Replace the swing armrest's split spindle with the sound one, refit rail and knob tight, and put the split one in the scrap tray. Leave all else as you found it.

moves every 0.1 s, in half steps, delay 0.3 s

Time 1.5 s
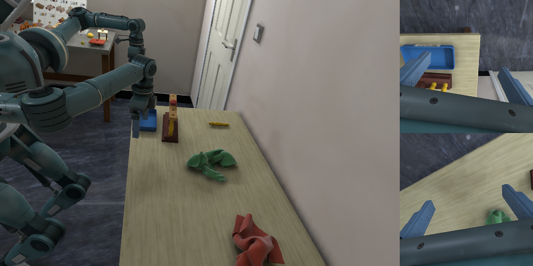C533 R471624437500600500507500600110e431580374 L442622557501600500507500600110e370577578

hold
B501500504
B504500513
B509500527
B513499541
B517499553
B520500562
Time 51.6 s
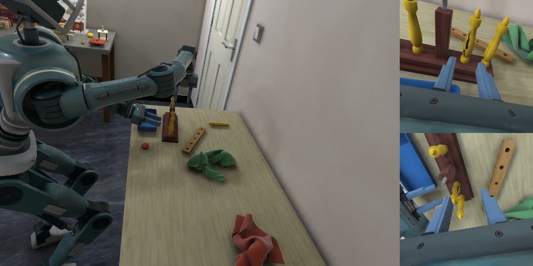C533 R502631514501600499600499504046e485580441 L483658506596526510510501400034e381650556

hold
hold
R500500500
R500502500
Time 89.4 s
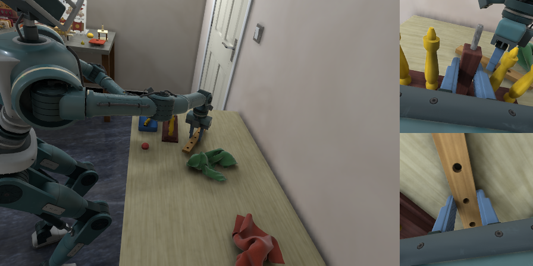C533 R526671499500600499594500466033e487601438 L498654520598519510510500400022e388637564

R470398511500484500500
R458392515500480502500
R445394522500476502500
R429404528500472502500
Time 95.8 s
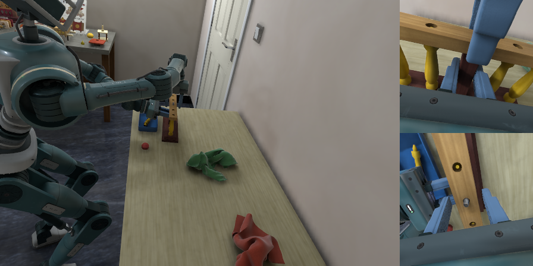C533 R495643518500600498600500509050e483586446 L498654520598519510510500400022e388637564

R494468488500488500500
R485462470500472500500
R476468449500452500500
R466480423500434502500
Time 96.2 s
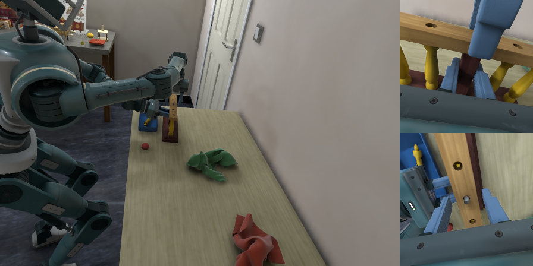C533 R495640518500600498599500510050e483585445 L498654520598519510510500400022e388637564

R455500403500426502500
R449524392500422502500
R447546388500422502500
R449566392498422502500
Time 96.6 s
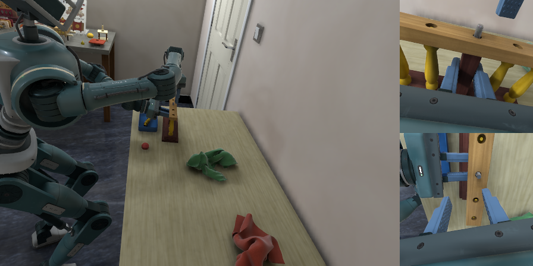C533 R490634508501600498591500541050e487581434 L498654520598519510510500400022e388637564

R453576403498428502500
R462576421500436502500
R472566441500448502500
R483550465500464500500
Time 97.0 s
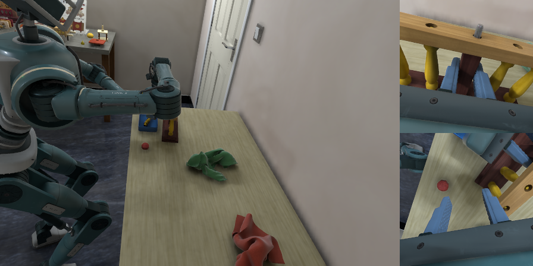C533 R479642486501600499556500583050e492586413 L498654520598519509510500400022e388637564

R489536480500480500500e500512486
R496522492e500504494
R500512498498498500500
hold
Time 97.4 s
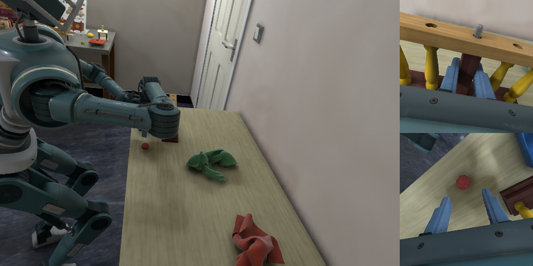C533 R473655473501600500521500598050e493593401 L498654520598519509510500400022e388637564

R500502500
R500502500
hold
hold
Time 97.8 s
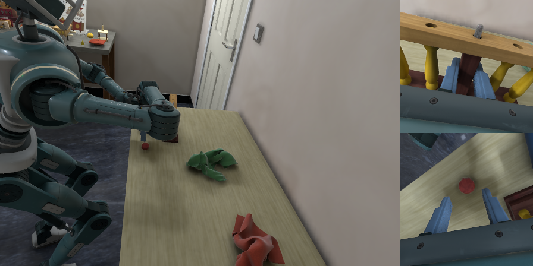C533 R472658472501600499517501598050e493593401 L498654520598519509510500400022e388636564

hold
R500506500
R500512500
R500524500
R502532500
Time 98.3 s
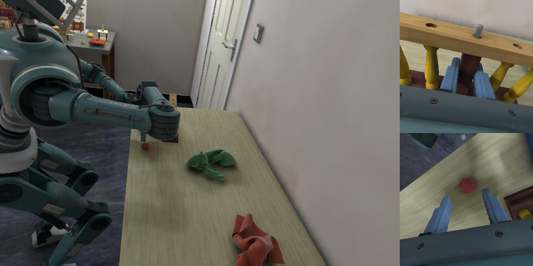C533 R472659472501600499517501598050e493594401 L498654520598519509510500400022e388636564

R500540500
R500542502
R500540502
R500530500
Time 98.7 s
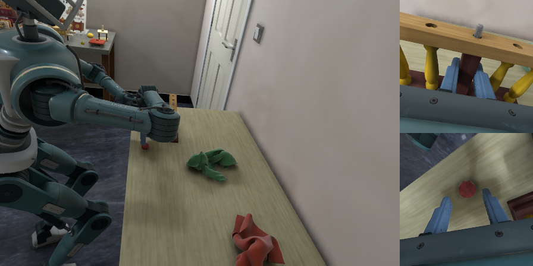C533 R472665472501600499517501598050e492597402 L498654520598519509510500400022e388636564

R500520500
R500512500
hold
hold
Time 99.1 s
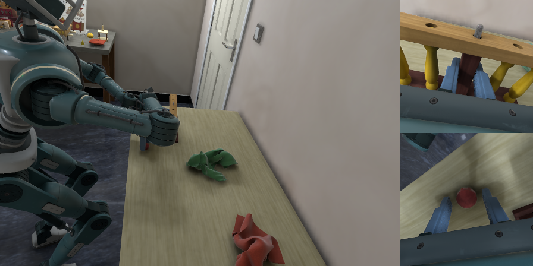C533 R472671472501600499517501598050e492600403 L498654520598519509510500400022e388636564

R502500500502500500460
R502500500500500500460
R500500500500500500460
R500500502500500500462
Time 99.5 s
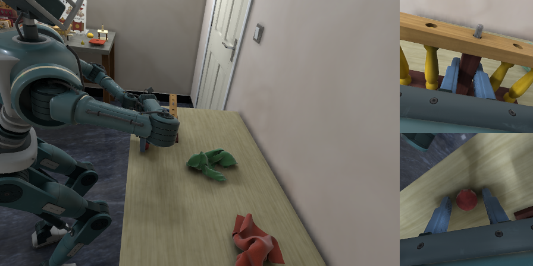C533 R472672472501600499517501598050e492601403 L498654520598519509510500400022e388636564

hold
hold
hold
hold
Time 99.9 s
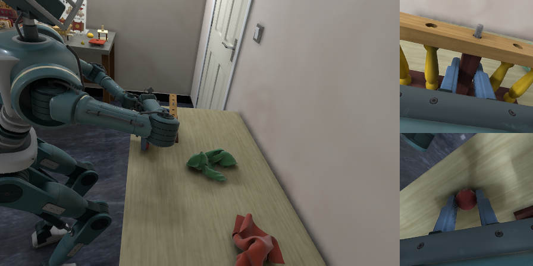C533 R472672472502600500518500598031e492601402 L498654520598519509510500400022e388636564

R500496500
R500490500
R500480500500498500500
R502468502500494502500
R504448508500484502500
R509432518500470500500
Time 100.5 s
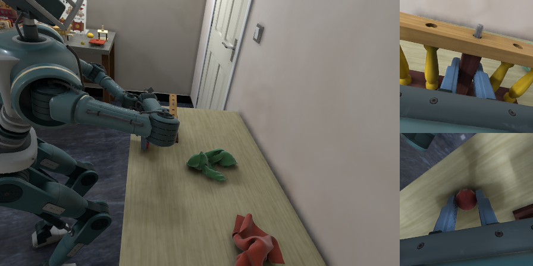C533 R472670472502600500517500599031e492600402 L498654520598519509510500400022e388636564

R515416532500450500500
R523406547500434500500
R530404563500420500500
R536410575500410498500e494454564
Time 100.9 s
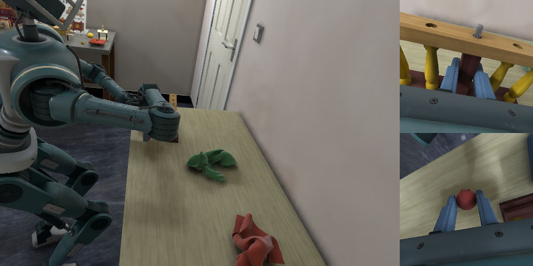C533 R473659475501600500501500600031e493595402 L498654520598519509510500400022e388636564

R543422589500404500500e490464574
R547430599500402500500e485472587
R549442605500412500500
R549450603502428498500
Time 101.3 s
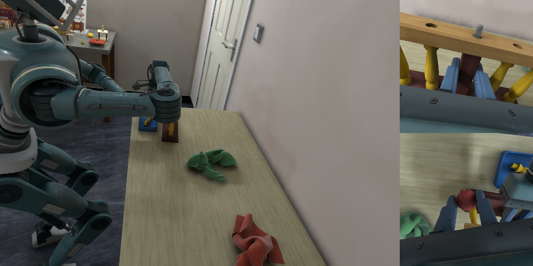C533 R480640488501600500446500584031e492586412 L498654520598519509510500400022e388636564

R543462591502450498500
R536468575502468498500
R528478551500484498500
R519488531
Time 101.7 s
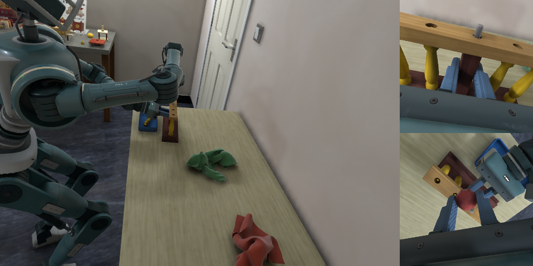C533 R491627511500600501407499538031e486581436 L498654520598519510510500400022e388636564

R508496514
hold
hold
hold
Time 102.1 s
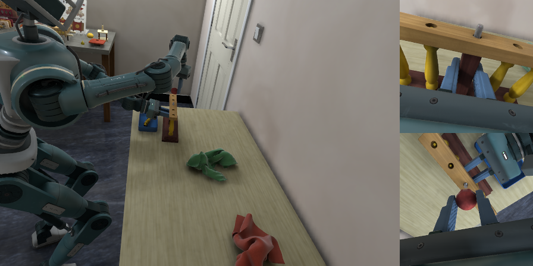C533 R494623518500600501405500531031e482579444 L498654520598519510510500400022e388636564

R502502500
hold
R502504500
R500506500
R500514500
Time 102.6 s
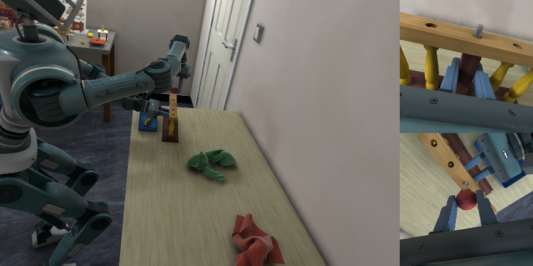C533 R495624519500600501405500531031e482579445 L498654520598519510510500400022e388636564

R500520500500498500500
R500528500
R500532500500498500500
R500534500500498500500
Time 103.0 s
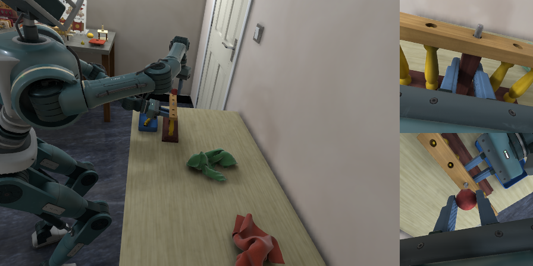C533 R495626518500600501405500531031e482580445 L498654520598519510510500400022e388636564

R500528500
R500520502
R500512500
R500508500
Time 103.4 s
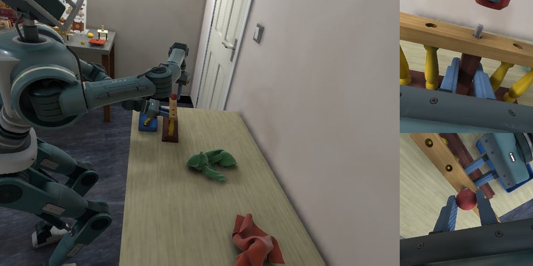C533 R494632518500600501405500530031e483583444 L498654520598519510510500400022e388636564

hold
hold
hold
hold
